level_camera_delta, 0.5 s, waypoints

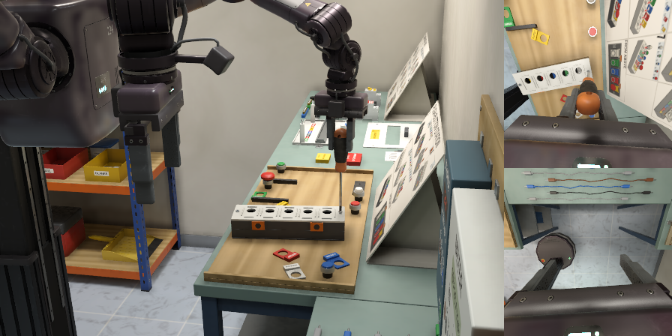R -126 284 741, 0 100 0, -15 0 -99, 110. L 183 478 1390, 0 100 0, 91 0 -41, 31. Base. Camera 711, -1 35 94, 100 4 0

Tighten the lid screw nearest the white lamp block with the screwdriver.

R500500501500500500500 L499504502500631501491 B500501500
